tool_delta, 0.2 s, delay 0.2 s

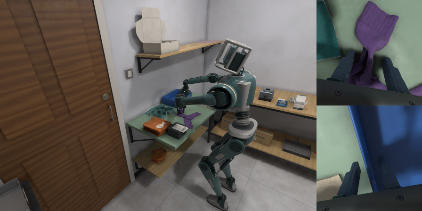R 268 756 1698, -4 100 4, -76 -6 64, 34. L 185 789 1454, 3 96 27, 99 1 -15, 50. Base. Camera 806, -3 43 90, 100 7 0

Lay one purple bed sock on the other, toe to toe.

R500500486 L501501489500500500500 B500500500
